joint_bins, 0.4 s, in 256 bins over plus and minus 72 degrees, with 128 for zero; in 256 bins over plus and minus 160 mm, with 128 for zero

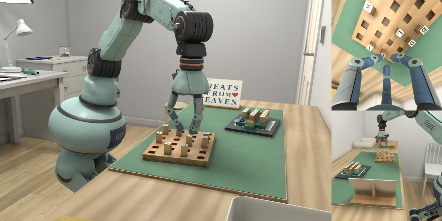R joints 43 40 59 8 73 -57, 451 -423 103, 0 0 -100, 98 20 0, 24, tips 0 -20 147, 17 10 147, -17 10 146. Torso joints 155. Base. Camera 652 -1195 345, -31 92 -24, 94 33 3

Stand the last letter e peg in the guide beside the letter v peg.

129 132 127 129 126 130 44 128 128 128 128 128 128 128 128 128 128 128 128 128
